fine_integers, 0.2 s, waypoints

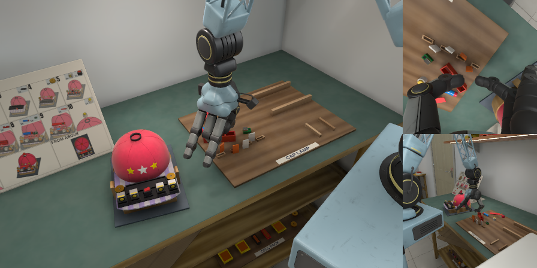R 540 -21 75, 0 1 -100, -18 98 1, 21, tips 0 -23 158, 30 119 162, 0 21 160, -30 120 161. Camera 77 481 656, 56 -52 -64, -71 -70 -6
54010,-2100,7463,-2876,31274,120,2053,0,-2318,15765,3034,11940,16170,0,2066,16021,-3034,12033,16087

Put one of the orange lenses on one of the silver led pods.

54012,-2104,7263,-2885,31212,24,2069,0,-2308,15761,3034,12440,15770,0,2102,15977,-3034,12357,15767
